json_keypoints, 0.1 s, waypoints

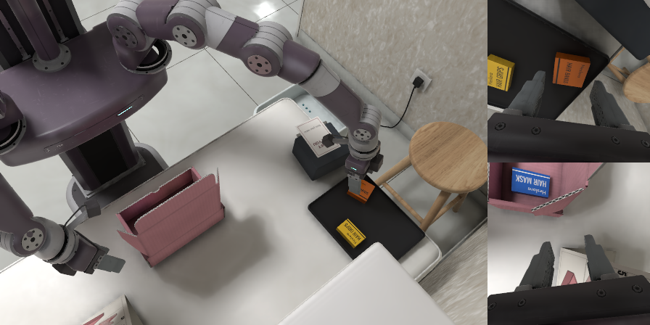R 427 -135 879, 20 37 -91, 91 28 31, 44. L 588 488 768, 23 8 -97, -31 95 1, 65. Base. Camera 781 -78 1754, -37 31 -88, 61 79 2
{"right": {"points": [403.2, -179.5, 987.8, 397.7, -144.5, 868.7, 456.1, -126.2, 888.8]}, "left": {"points": [560.3, 478.1, 883.8, 574.9, 528.3, 767.8, 601.1, 447.7, 767.2]}, "base": [0.0, 0.0, 0.000]}

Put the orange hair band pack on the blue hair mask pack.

{"right": {"points": [405.4, -178.7, 987.5, 398.8, -143.9, 868.4, 457.2, -125.1, 888.1]}, "left": {"points": [559.9, 480.4, 862.0, 575.1, 529.3, 746.1, 600.4, 451.6, 745.4]}, "base": [0.2, -0.3, 0.000]}
